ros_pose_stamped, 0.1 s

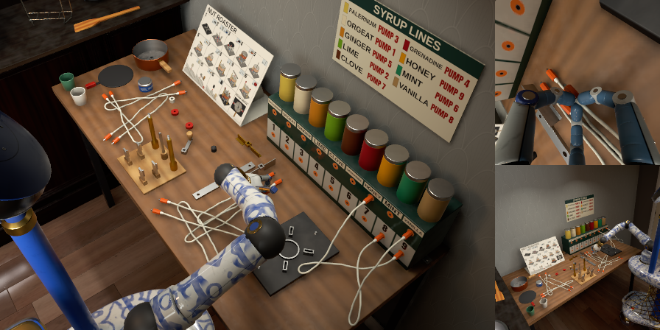R 599 261 36, 57 4 -82, -82 -7 -57, 7, tips 0 -13 131, 9 4 133, -11 5 133. Base. Camera -20 -502 1324, 38 53 -76, 81 -59 0
pose: {position: {x: 0.5985, y: 0.2611, z: 0.0356}, orientation: {x: -0.702, y: 0.646, z: -0.206, w: 0.218}}
gripper: {position: 0.0071}
thumb: {thumb_x: 0.0000, thumb_y: -0.0125, thumb_z: 0.1306}
index: {index_x: 0.0092, index_y: 0.0044, index_z: 0.1330}
middle: {middle_x: -0.0109, middle_y: 0.0048, middle_z: 0.1330}
base: {forward: 0.0000, left: 0.0000, turn_left: 0.000}

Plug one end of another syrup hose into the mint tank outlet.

pose: {position: {x: 0.5913, y: 0.2385, z: 0.0614}, orientation: {x: -0.665, y: 0.684, z: -0.218, w: 0.206}}
gripper: {position: 0.0000}
thumb: {thumb_x: 0.0000, thumb_y: -0.0035, thumb_z: 0.1256}
index: {index_x: -0.0068, index_y: -0.0046, index_z: 0.1200}
middle: {middle_x: 0.0051, middle_y: -0.0033, middle_z: 0.1199}
